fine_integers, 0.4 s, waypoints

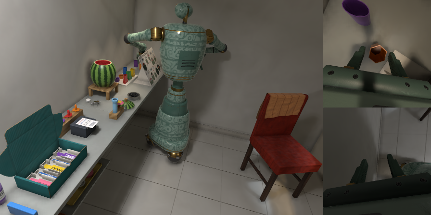R 305 -375 104, -12 -50 -86, -97 25 -1, 48. L 530 262 79, 31 -5 -95, -19 -98 -1, 57. Base. Camera -1792 732 888, 82 -27 -50, -26 -96 10
30473,-37478,10438,16398,-21215,4687,4811,52967,26247,7903,30647,-2948,4928,5672,0,0,0

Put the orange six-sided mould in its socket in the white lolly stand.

30466,-37486,10439,16397,-21216,4686,4811,53192,26081,5719,30658,-2951,4914,5672,14,-16,-1
